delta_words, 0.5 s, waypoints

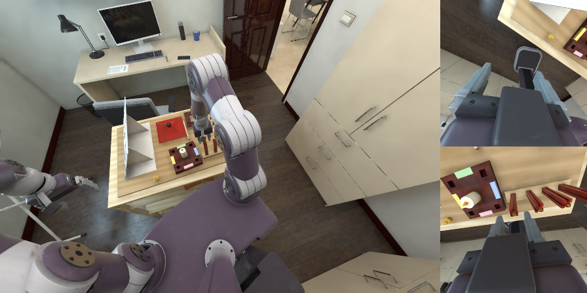R -90 699 451, 0 100 -1, 94 0 34, 44. L -506 547 109, 0 100 0, 79 0 61, 94. Base. Head -38 60. Camera 912, 0 87 50, 100 0 0

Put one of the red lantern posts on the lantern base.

R right 1 down 50 tipaway 0 L right 0 B500500500 E501500
